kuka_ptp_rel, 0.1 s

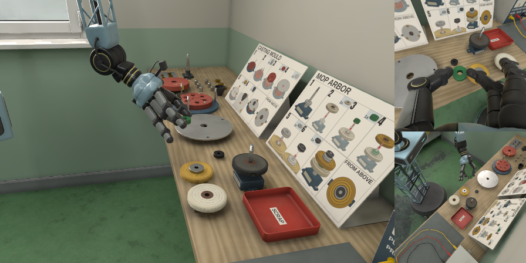R joints -35 49 -8 128 81 -48 88, 628 45 997, 53 -62 -58, -77 -64 -1, 29, tips 0 -28 176, 30 95 176, 0 24 178, -30 102 174. Torso joints 680. Base. Camera 137 -635 1372, 56 69 -45, 78 -62 2

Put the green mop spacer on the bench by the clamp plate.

PTP_REL {A1 0.02, A2 2.79, A3 0.35, A4 -1.22, A5 -0.89, A6 -0.34, A7 2.06}
GRIP(14.0)
